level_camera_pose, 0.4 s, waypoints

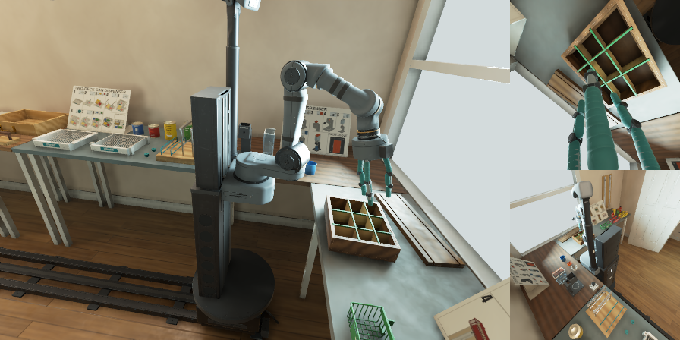R 419 416 673, 28 95 -17, -95 30 12, 70. Base. Camera 580, 3 46 89, 100 -6 0
R605604418528595483405530512070 B500500500

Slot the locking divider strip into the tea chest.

done
